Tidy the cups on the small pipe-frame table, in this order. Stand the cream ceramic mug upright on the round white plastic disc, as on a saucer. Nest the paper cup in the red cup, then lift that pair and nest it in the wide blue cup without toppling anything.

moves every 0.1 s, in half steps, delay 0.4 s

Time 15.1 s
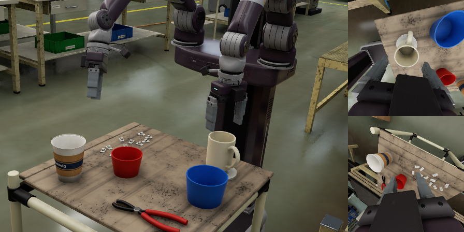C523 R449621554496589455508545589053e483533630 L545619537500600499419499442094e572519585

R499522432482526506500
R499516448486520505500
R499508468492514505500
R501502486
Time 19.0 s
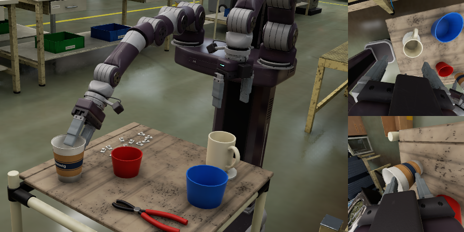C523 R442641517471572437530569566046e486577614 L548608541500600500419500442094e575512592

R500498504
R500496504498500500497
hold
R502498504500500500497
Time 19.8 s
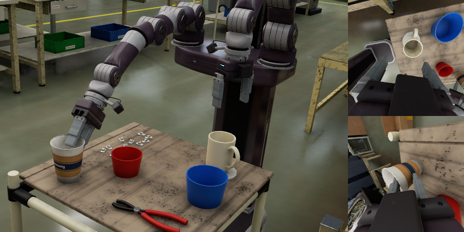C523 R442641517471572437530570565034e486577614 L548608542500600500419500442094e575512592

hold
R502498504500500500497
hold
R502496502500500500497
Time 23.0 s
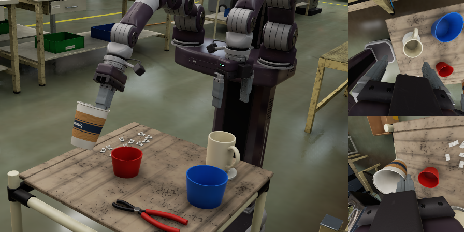C523 R464618529482587454537549579005e495544617 L548608541500600500419500442094e575512592

R540502518511498491500
R521502510
R507500505502500498500
hold
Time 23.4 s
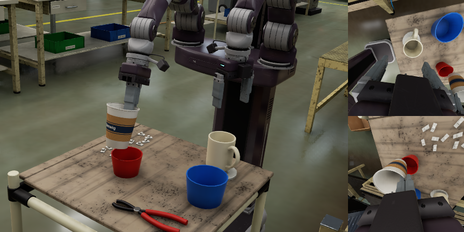C523 R481618535492594467540533586005e501539617 L548608541500600500419500442094e575512592

hold
R500512502500500502500
R500528500502500502500
R500542498504500502500
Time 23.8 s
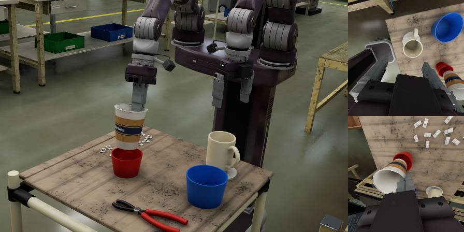C523 R483619536495595470540530586005e502539617 L548608541500600500419500442094e575512592

R498550500504500500500
R498550500504500498500
R498546500504500498500
R500534502504500498500
R500522502
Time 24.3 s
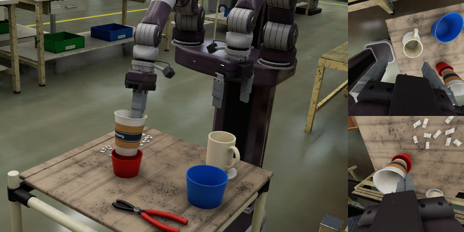C523 R483627536494596472540528587005e502546614 L548608541500600500419500442094e575512592

R500510502
hold
hold
R498504502500500500507
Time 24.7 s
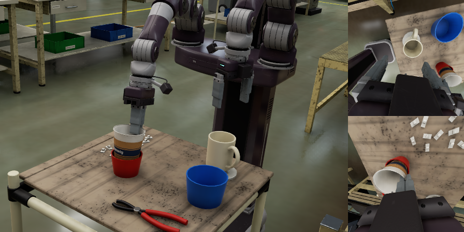C523 R483635535495597475541524588005e501553612 L548608541500600500419500442094e575512592

R500498502
hold
hold
hold
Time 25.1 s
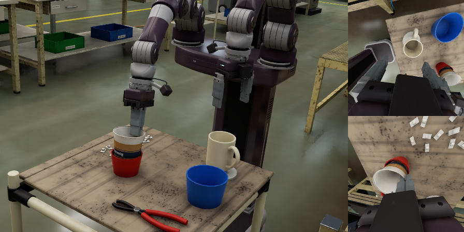C523 R483636535496597476541524588005e501553611 L548608542500600500419500442094e575512592

R500498502498500500529
hold
R500498502500500500500
hold
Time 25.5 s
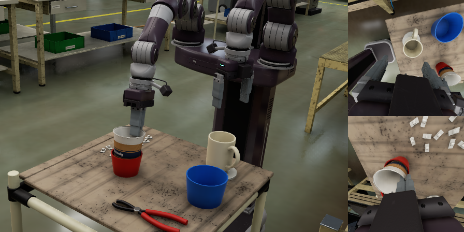C523 R483636535496597476541524588005e501553611 L548608541500600500419500442094e575512592

R500496504
R501482508498500500500
R501464512496500502500
R498444522494500503500
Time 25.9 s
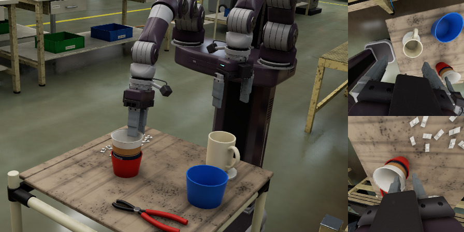C523 R483636535496597476541524588034e501553611 L548608541500600500419500442094e575512592

R495428533492500503500 L498498502500500500495
R483434556 L484502502
R470450579 L466510497498500502486
R463464592 L441518494495500507500
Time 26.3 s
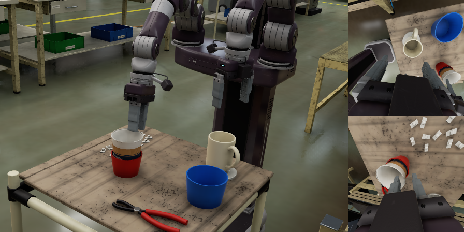C523 R483629538494596473540527587034e501544615 L548609541500600500419500442094e575512592

R459470595 L419524494493500509477
R459470597 L409526491493500509500
R459470597 L406528489493500509490
R463472592 L406530489493500511500
